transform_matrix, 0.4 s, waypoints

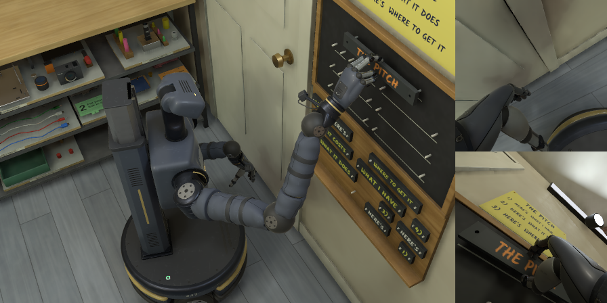R 604 -278 1259, 96 29 2, -2 0 100, 38, tips 15 20 124, 24 73 125, 6 73 125, -10 43 56, -22 41 51. L 293 169 332, -32 -13 -94, -86 -36 35, 96, tips 15 12 123, 21 -106 124, 4 -106 125, -13 -107 122, -28 -104 102. Base. Camera 72 -1356 2207, 7 67 -73, 98 -17 -6
right matrix: -0.294 -0.016 0.956 0.604 0.956 -0.003 0.294 -0.278 -0.001 1.000 0.016 1.259; gripper: 0.038; thumb: 0.015 0.020 0.124; index: 0.024 0.073 0.125; middle: 0.006 0.073 0.125; ring: -0.010 0.043 0.056; little: -0.022 0.041 0.051
left matrix: 0.388 -0.864 -0.320 0.293 -0.922 -0.365 -0.131 0.169 -0.004 0.346 -0.938 0.332; gripper: 0.096; thumb: 0.015 0.012 0.123; index: 0.021 -0.106 0.124; middle: 0.004 -0.106 0.125; ring: -0.013 -0.107 0.122; little: -0.028 -0.104 0.102
base: 0.000 0.000 0.000

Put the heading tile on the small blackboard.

right matrix: -0.294 -0.007 0.956 0.608 0.956 -0.013 0.294 -0.276 0.010 1.000 0.011 1.260; gripper: 0.023; thumb: 0.017 0.051 0.114; index: 0.022 0.057 0.121; middle: 0.005 0.058 0.120; ring: -0.010 0.044 0.056; little: -0.021 0.041 0.052
left matrix: 0.388 -0.864 -0.320 0.293 -0.922 -0.365 -0.131 0.169 -0.003 0.346 -0.938 0.332
